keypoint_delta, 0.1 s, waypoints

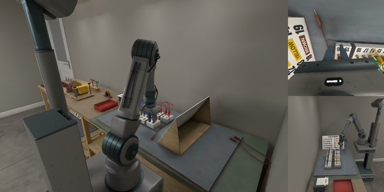R 33 537 912, 4 99 10, -81 -3 59, 24. Base. Camera 629, -1 36 93, 100 4 0

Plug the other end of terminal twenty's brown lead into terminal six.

R519505505485498454479502446 B500500501
